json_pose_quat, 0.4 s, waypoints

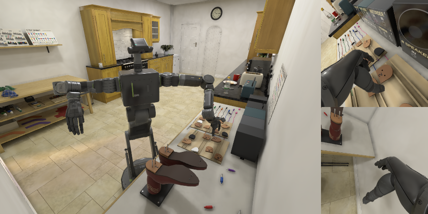R 298 -398 327, 0 0 -100, 100 1 0, 96, tips 15 -12 123, 21 106 124, 4 106 125, -13 107 122, -28 104 102. L 341 512 93, 10 7 -99, 43 -90 -2, 54, tips 15 0 124, 15 -94 125, 6 -43 74, -10 -40 66, -21 -39 59. Base. Camera 1094 -216 778, -85 30 -44, 34 94 0
{"right": {"position": [0.298, -0.398, 0.327], "rotation": [0.001, 0.704, 0.710, 0.002], "gripper": 0.096, "thumb": [0.015, -0.012, 0.123], "index": [0.021, 0.106, 0.124], "middle": [0.004, 0.106, 0.125], "ring": [-0.013, 0.107, 0.122], "little": [-0.028, 0.104, 0.102]}, "left": {"position": [0.341, 0.512, 0.093], "rotation": [0.021, -0.974, -0.220, -0.056], "gripper": 0.054, "thumb": [0.015, 0.000, 0.124], "index": [0.015, -0.094, 0.125], "middle": [0.006, -0.043, 0.074], "ring": [-0.010, -0.040, 0.066], "little": [-0.021, -0.039, 0.059]}, "base": [0.000, 0.000, 0.000]}

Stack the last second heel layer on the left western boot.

{"right": {"position": [0.298, -0.398, 0.326], "rotation": [0.000, 0.704, 0.710, 0.002]}, "left": {"position": [0.334, 0.525, 0.074], "rotation": [0.023, -0.959, -0.276, -0.056]}}
